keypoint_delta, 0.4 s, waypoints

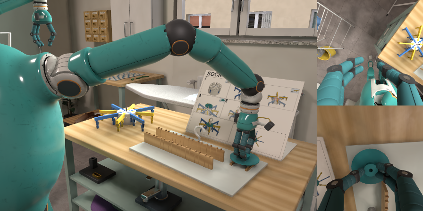R 290 404 798, -1 100 -2, -69 -2 -72, 23, tips 0 -20 145, 12 21 146, -12 19 146. L -539 66 1269, 0 100 0, 99 0 -16, 30, tips 0 24 146, 12 -23 147, -12 -23 147. Base. Camera 453, 0 28 96, 100 0 0

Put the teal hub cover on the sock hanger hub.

R494427508491499489511500511t500509497i500492498m500493498 L499500500496501501505501499t500500500i500500500m500500500
